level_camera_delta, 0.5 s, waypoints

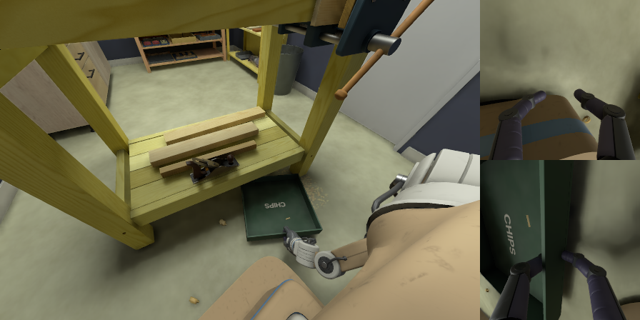R 216 811 240, -5 87 49, 10 49 -86, 4, tips 0 -11 146, 0 10 146. L -262 721 -260, -18 96 20, -62 -27 74, 45, tips 0 31 146, 0 -31 147. Base. Head -40 48. Camera 878, 0 74 67, 100 0 0

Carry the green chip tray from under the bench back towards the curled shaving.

R504497507505528501496t500528482i500465480 L500500500500500500499t500500500i500500500 B500500500 E500500
